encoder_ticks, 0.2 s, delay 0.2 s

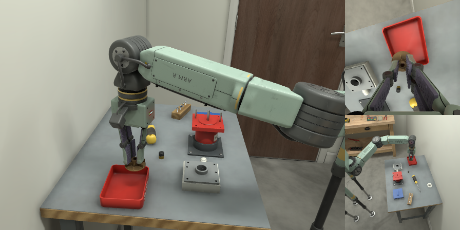R joints -42 102 84 73 80 99 -98, 827 44 93, -1 0 -100, 91 -42 -1, 15. Torso joints 584. Base. Camera 804 616 473, -10 -90 -43, -99 9 4
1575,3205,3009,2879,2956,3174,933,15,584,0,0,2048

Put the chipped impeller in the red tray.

1600,3191,3030,2796,2981,3158,997,0,584,0,0,2048
